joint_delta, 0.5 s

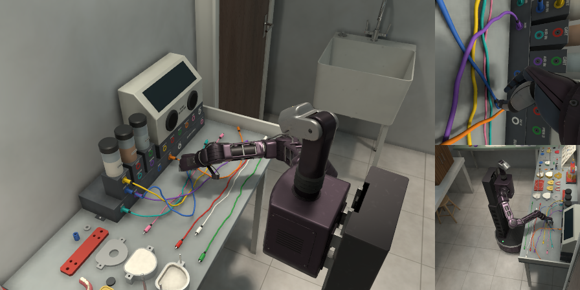R joints 45 51 -56 105 25 -57 0, 576 -229 40, 42 -46 -78, 74 68 0, 10, tips 13 23 105, 13 55 105, 5 36 62, -9 34 55, -18 33 50. Torso joints 663. Base. Camera -82 630 1012, 41 -67 -62, -85 -52 0

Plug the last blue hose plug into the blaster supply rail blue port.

R497488491406511583458499t500500499i500500500m500500500r500500499l501500499 B500500500
